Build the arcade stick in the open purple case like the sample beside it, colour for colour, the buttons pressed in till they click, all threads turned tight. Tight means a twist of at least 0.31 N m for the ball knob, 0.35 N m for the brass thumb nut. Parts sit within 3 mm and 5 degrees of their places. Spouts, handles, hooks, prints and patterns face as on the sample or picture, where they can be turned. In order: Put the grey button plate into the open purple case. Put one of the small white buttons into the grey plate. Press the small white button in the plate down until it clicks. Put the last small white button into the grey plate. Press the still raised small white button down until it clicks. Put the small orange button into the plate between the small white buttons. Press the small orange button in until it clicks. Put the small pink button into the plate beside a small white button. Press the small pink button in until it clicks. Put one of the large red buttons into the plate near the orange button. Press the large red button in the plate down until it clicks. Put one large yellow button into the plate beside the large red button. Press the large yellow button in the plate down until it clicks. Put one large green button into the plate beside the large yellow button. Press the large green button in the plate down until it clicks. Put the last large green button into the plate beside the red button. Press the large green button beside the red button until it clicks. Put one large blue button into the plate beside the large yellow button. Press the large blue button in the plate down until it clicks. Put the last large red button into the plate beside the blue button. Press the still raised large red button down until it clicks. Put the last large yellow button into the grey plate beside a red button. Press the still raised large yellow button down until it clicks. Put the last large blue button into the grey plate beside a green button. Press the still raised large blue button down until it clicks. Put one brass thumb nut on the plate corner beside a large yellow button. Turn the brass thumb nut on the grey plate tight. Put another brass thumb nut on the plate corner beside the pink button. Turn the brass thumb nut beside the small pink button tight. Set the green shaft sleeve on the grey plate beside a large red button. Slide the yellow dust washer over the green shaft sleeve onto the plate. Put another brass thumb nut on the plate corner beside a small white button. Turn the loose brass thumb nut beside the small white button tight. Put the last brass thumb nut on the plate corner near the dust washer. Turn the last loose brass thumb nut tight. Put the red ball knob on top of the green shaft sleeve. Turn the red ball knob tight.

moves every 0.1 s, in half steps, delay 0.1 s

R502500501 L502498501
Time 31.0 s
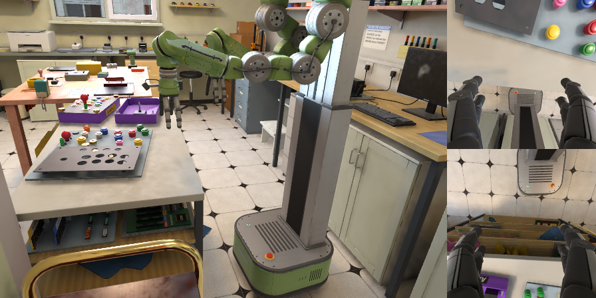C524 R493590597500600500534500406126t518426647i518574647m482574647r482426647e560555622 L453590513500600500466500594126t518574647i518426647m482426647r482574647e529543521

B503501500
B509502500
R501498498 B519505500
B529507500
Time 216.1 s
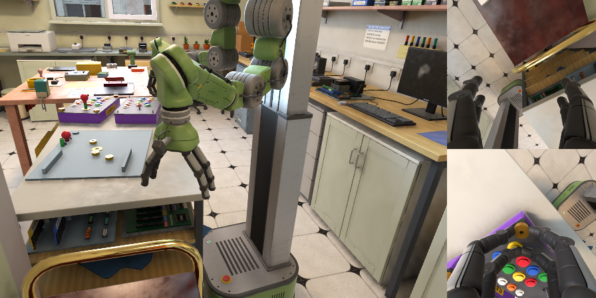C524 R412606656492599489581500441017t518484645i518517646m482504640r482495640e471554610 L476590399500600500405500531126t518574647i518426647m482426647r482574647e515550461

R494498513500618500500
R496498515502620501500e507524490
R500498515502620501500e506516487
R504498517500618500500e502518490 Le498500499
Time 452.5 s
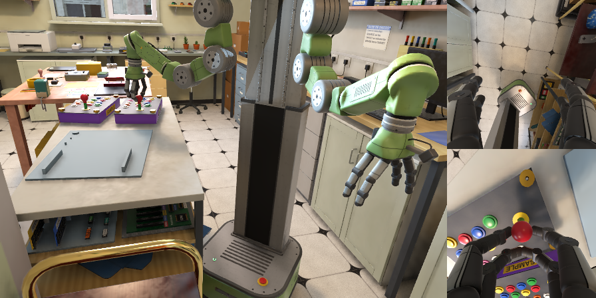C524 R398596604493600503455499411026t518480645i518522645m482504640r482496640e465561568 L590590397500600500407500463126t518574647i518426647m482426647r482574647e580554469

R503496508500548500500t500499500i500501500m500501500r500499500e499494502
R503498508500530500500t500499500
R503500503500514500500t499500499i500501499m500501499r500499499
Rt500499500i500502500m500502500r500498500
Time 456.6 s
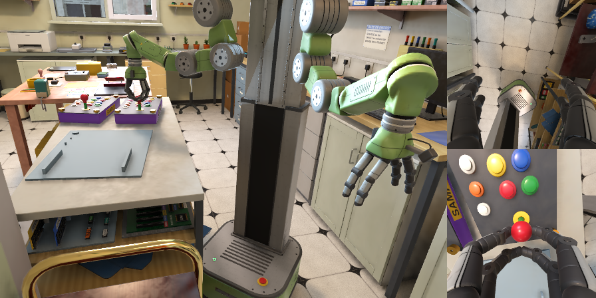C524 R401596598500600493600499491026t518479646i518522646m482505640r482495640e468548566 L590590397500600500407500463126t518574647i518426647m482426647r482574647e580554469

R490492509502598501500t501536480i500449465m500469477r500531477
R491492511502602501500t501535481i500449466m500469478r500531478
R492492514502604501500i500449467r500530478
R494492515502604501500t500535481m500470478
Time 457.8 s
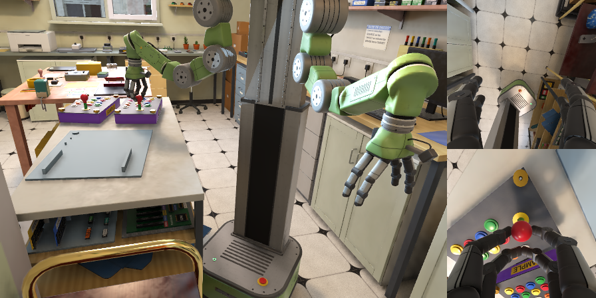C524 R398596605494600504445500417027t518479646i518522647m482505641r482495641e465561567 L590590397500600500407500463126t518574647i518426647m482426647r482574647e580554469

R506492507500536500500e497494501
Rt501533483m500472481r500528481
hold
hold
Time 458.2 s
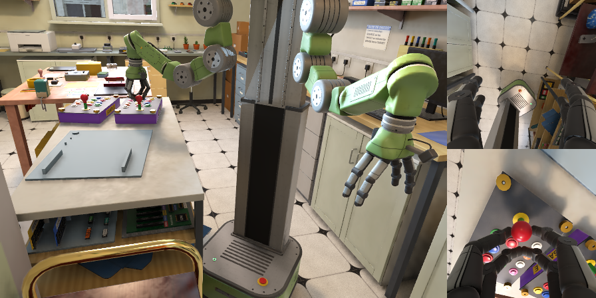C524 R399596606495600505423499436027t518479646i518522647m482505641r482495641e465561567 L590590397500600500407500463126t518574647i518426647m482426647r482574647e580554469

R505492504500528500500
R508494506500554500500
R510494507500568500500
R513494506498566499500
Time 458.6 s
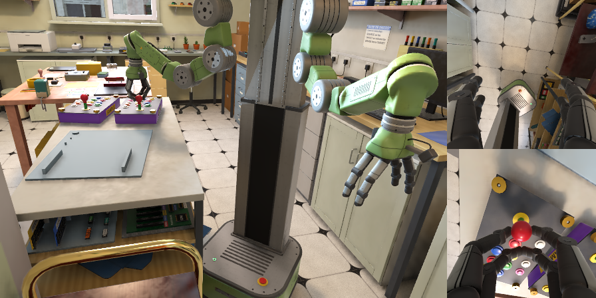C524 R400596606496600506410499455026t518479646i518522647m482505641r482495641e465562567 L590590397500600500407500463126t518574647i518426647m482426647r482574647e580554469

R509494504498546499500i500452470
hold
Rt501533483i500453471m500473482r500527482
hold
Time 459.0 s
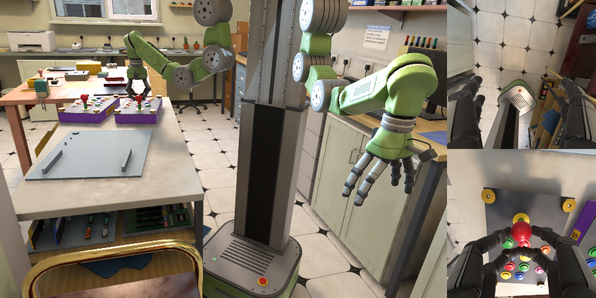C524 R401596607498600507402499479026t517479646i518521647m482505641r482495641e465562567 L590590397500600500407500463126t518574647i518426647m482426647r482574647e580554469

R503494503500506500500
R505494504500518500500
R507494503500530500500
R506494502500526500500
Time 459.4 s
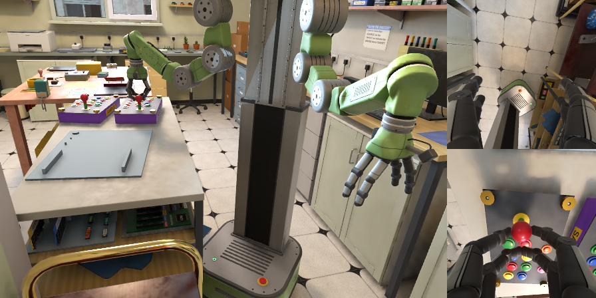C524 R401596607498600507401499485026t517479646i518522647m482505641r482495641e465563567 L590590397500600500407500463126t518574647i518426647m482426647r482574647e580554469

Re497486501
hold
Rt502532483i499454471
R502498501500500500500t502532484i499454472r500526483
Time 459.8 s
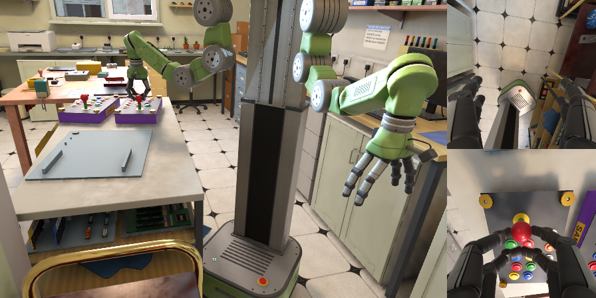C524 R402596607499600507400500492026t517479646i518521647m482505641r482495641e465562567 L590590397500600500407500463126t518574647i518426647m482426647r482574647e580554469

Ri499454472
Ri498454472
Ri498454472
R502498501500500500500i498454472
Ri498454472
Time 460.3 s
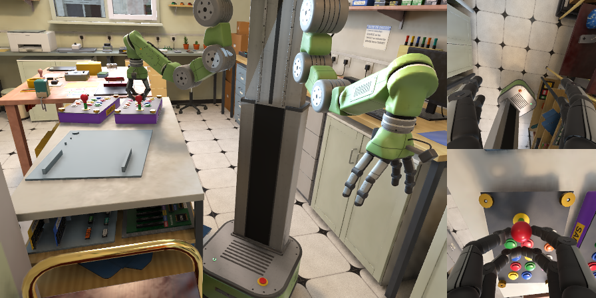C524 R402596606499600507400500491026t517479646i518521646m482505641r482495641e465562567 L590590397500600500407500463126t518574647i518426647m482426647r482574647e580554469

Rm500474483
Rm500475483r500525483
Rt502531485i500455474m500477484r500523484
R504496502500506500500t501516494i500476491m500490493r500510493
R503494503498508499500t500499500i500499500m500503500r500497500
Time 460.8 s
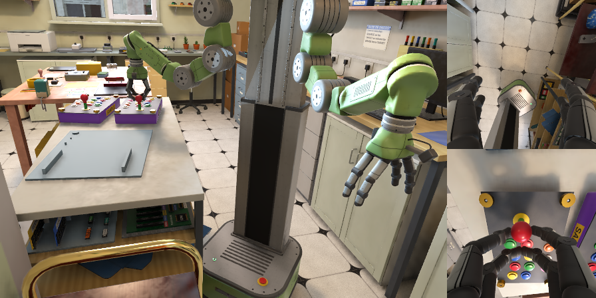C524 R402596606499600507401499489027t517479646i518521647m482505641r482495641e465562567 L590590397500600500407500463126t518574647i518426647m482426647r482574647e580554469

R503492503498508499500i500501500m500505500r500495500
Rt500499500i500501500m500505501r500495501
Rt500499500i500501500m500504501r500496501
Rt500498500i500502500m500504501r500496501
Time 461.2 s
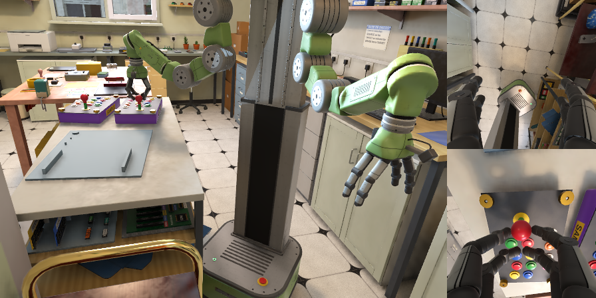C524 R402595607499600507400500493032t516476647i518524647m482509641r482490641e464562567 L590590397500600500407500463126t518574647i518426647m482426647r482574647e580554469

Rt501491499i500507499m500516503r500484503
Rt502492500i500508499m500518504r500483504
Rt502496500i500505499m500516504r500484504
Rt501501501i500501500m500509503
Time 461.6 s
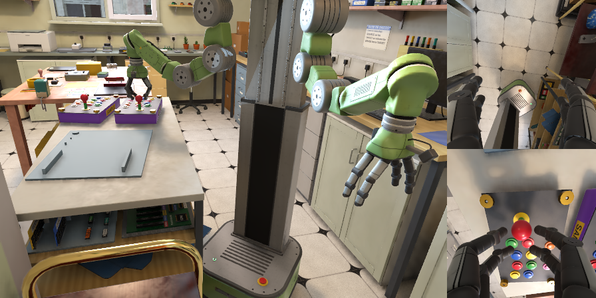C524 R402595607499600507400500493046t518468646i518531647m482524644r482476644e464561568 L590590397500600500407500463126t518574647i518426647m482426647r482574647e580554469

Rt500502500
Rt500501500m500502501r500498501
R502498501i500499500
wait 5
R501502503
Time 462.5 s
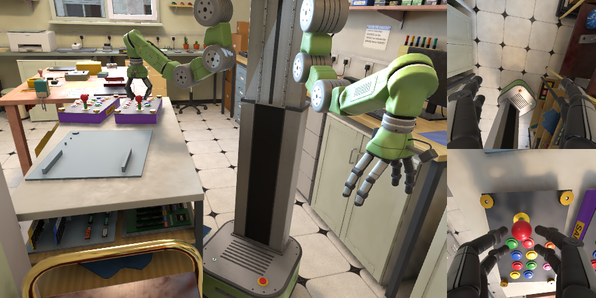C524 R402595607499600507400500493044t518470647i518530647m482530647r482470647e464561568 L590590397500600500407500463126t518574647i518426647m482426647r482574647e580554469

hold
hold
R502498501
hold
R502496501
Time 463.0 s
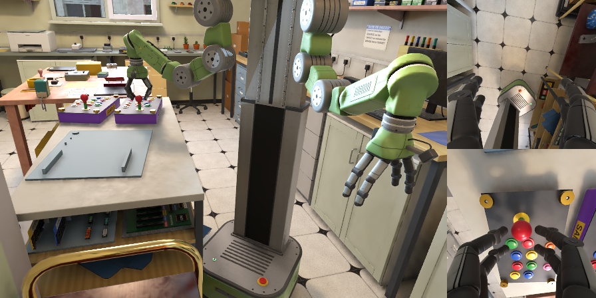C524 R402595607499600507400500493044t518470647i518530647m482530647r482470647e464562568 L590590397500600500407500463126t518574647i518426647m482426647r482574647e580554469

R502482501
R501462503498500499500t500496500i500503500m500503500r500497500
R501440503496496500500t500491500i500509500m500509500r500491500
R501428507496486500500t500486500i500514500m500514500r500486500
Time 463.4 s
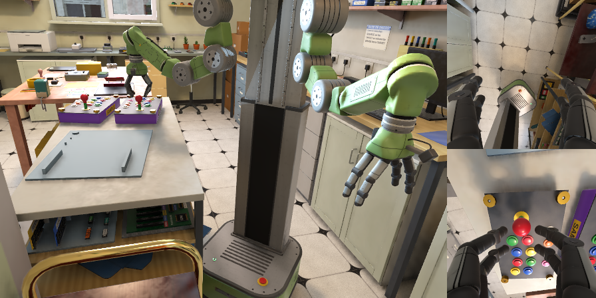C524 R402590607500600506400500493047t518468647i518531647m482531647r482469647e464559568 L590590397500600500407500463126t518574647i518426647m482426647r482574647e580554469

R502434512496464498500t500485500i500515500m500515500r500485500
R501446518497442497500t500490500
R502458520497430497500
R501464522497430497500
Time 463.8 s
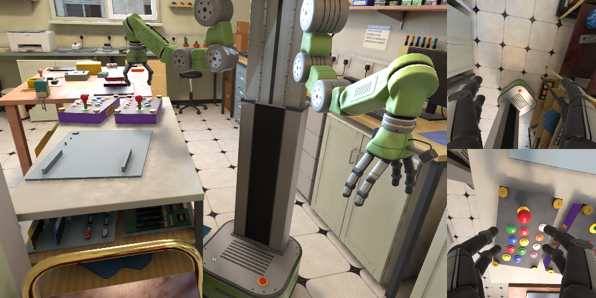C524 R402577610500600503409501458078t518453647i518547647m482547647r482453647e462543570 L590590397500600500407500463126t518574647i518426647m482426647r482574647e580554469

R500470520496436498500
R501472518496442498500m500501500
R502478516498452499500
R502484512497464501500
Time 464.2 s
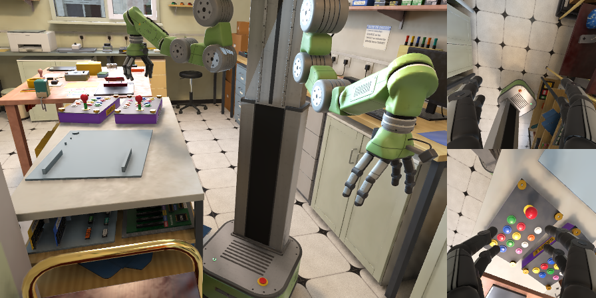C524 R402572613500600501431501427079t518452647i518547647m482547647r482453647e462537572 L590590397500600500407500463126t518574647i518426647m482426647r482574647e580554469

R501490507498476499500
R500494504500486500500
R501496503
hold
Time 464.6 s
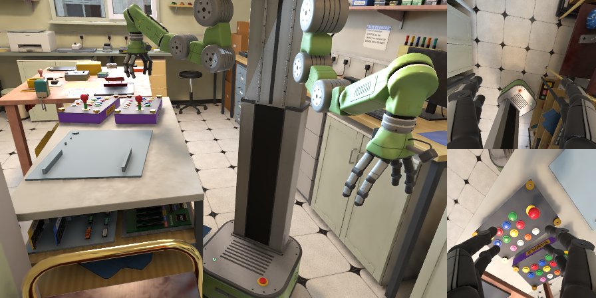C524 R402570614500600500444500417079t518452647i518547647m482548647r482453647e461534573 L590590397500600500407500463126t518574647i518426647m482426647r482574647e580554469

hold
hold
hold
hold
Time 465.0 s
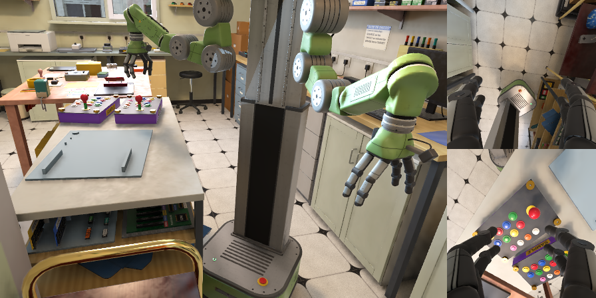C524 R402570614500600500443500418079t518452647i518547647m482548647r482453647e461534573 L590590397500600500407500463126t518574647i518426647m482426647r482574647e580554469

hold
hold
hold
hold
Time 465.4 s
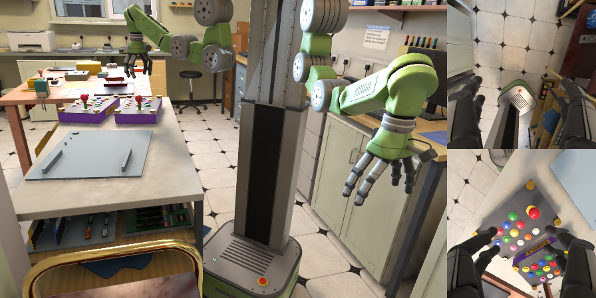C524 R402570614500600500443500418079t518452647i518547647m482548647r482453647e461534573 L590590397500600500407500463126t518574647i518426647m482426647r482574647e580554469

done
